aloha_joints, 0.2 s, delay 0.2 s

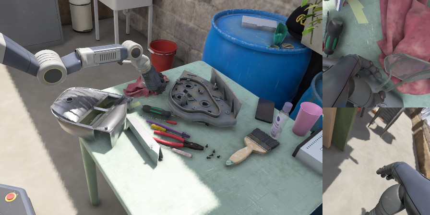R joints -82 56 44 101 -60 -97 9, 421 75 261, 0 0 -100, 100 0 0, 96, tips 15 -12 123, 21 106 124, 4 106 125, -13 107 122, -28 104 102. L joints 93 55 -10 33 19 -52 -151, 94 896 62, -19 89 -41, -54 25 80, 27, tips 15 -26 124, 24 -68 126, 6 -68 126, -10 -40 66, -21 -39 60. Torso joints 533. Camera 881 273 715, -61 49 -62, 58 81 8
[1.616, 0.952, -0.169, 0.568, 0.329, -0.905, -2.640, 0.28, 0.015, -0.026, 0.124, 0.024, -0.068, 0.126, 0.006, -0.068, 0.126, -0.010, -0.040, 0.066, -0.021, -0.039, 0.060, -1.433, 0.974, 0.768, 1.757, -1.039, -1.696, 0.150, 1.00, 0.015, -0.012, 0.123, 0.021, 0.106, 0.124, 0.004, 0.106, 0.125, -0.013, 0.107, 0.122, -0.028, 0.104, 0.102, 0.533]

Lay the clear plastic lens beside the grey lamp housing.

[1.558, 0.898, -0.008, 0.681, 0.204, -0.974, -2.655, 0.29, 0.015, -0.025, 0.124, 0.024, -0.068, 0.126, 0.006, -0.068, 0.125, -0.010, -0.040, 0.066, -0.021, -0.039, 0.059, -1.434, 0.974, 0.768, 1.758, -1.039, -1.696, 0.150, 1.00, 0.015, -0.012, 0.123, 0.021, 0.106, 0.124, 0.004, 0.106, 0.125, -0.013, 0.107, 0.122, -0.028, 0.104, 0.102, 0.533]
